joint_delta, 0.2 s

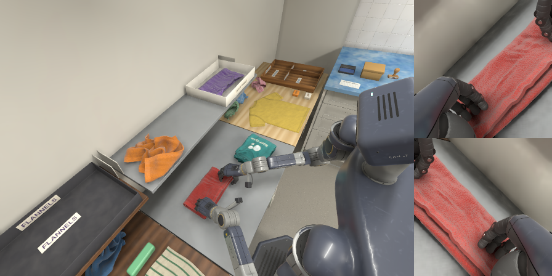R joints 65 32 -103 102 4 -51 36, 490 -100 21, 21 6 -98, 94 26 22, 46, tips 15 17 124, 21 78 125, 4 79 125, -13 76 122, -28 78 110. L joints 62 31 -101 101 3 -52 37, 494 91 21, 21 -6 -98, -94 25 -22, 47, tips 15 -17 124, 21 -78 125, 4 -79 125, -12 -76 121, -27 -78 109. Torso joints 595. Base. Camera 186 429 978, 43 -56 -71, -84 -54 -8

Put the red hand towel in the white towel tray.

R513494488496484517503480t501514498i500493499m500495499r500497500l500496500 L521491482496479523504481t501486498i500507499m500505499r500503500l500503500 B500500500
